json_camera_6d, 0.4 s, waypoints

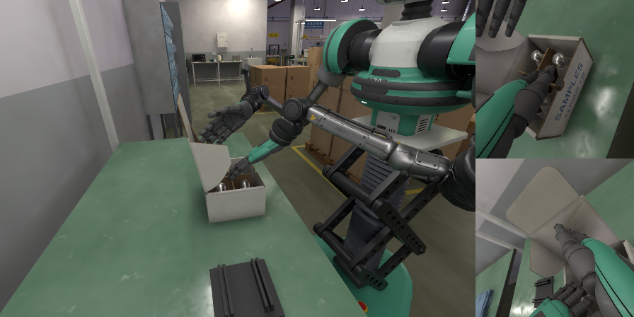R -3 -82 611, 17 58 -80, -94 34 4, 28, tips 55 104 74, 26 142 99, 4 152 104, -18 146 96, -40 123 85. L 82 61 635, 18 91 37, 90 0 -43, 30, tips 55 -104 74, 27 -143 98, 4 -154 100, -18 -145 97, -40 -123 85. Base. Camera 422, -2 -90 -44
{"right": {"position": [-0.003, -0.082, 0.611], "rotation": [-0.292, -0.741, -0.605, -0.941, 0.337, 0.041], "gripper": 0.028, "thumb": [0.055, 0.104, 0.074], "index": [0.026, 0.142, 0.099], "middle": [0.004, 0.152, 0.104], "ring": [-0.018, 0.146, 0.096], "little": [-0.040, 0.123, 0.085]}, "left": {"position": [0.082, 0.061, 0.635], "rotation": [0.397, -0.406, 0.823, 0.901, 0.000, -0.434], "gripper": 0.030, "thumb": [0.055, -0.104, 0.074], "index": [0.027, -0.143, 0.098], "middle": [0.004, -0.154, 0.100], "ring": [-0.018, -0.145, 0.097], "little": [-0.040, -0.123, 0.085]}, "base": [0.000, 0.000, 0.000]}

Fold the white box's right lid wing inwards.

{"right": {"position": [-0.008, -0.080, 0.610], "rotation": [-0.292, -0.741, -0.605, -0.941, 0.337, 0.041], "gripper": 0.028, "thumb": [0.055, 0.104, 0.074], "index": [0.026, 0.144, 0.096], "middle": [0.005, 0.152, 0.103], "ring": [-0.018, 0.145, 0.098], "little": [-0.040, 0.123, 0.085]}, "left": {"position": [0.083, 0.065, 0.637], "rotation": [0.394, -0.413, 0.821, 0.895, -0.028, -0.444], "gripper": 0.015, "thumb": [0.055, -0.104, 0.074], "index": [0.027, -0.144, 0.096], "middle": [0.004, -0.145, 0.111], "ring": [-0.017, -0.145, 0.098], "little": [-0.040, -0.123, 0.085]}, "base": [0.000, 0.000, 0.000]}
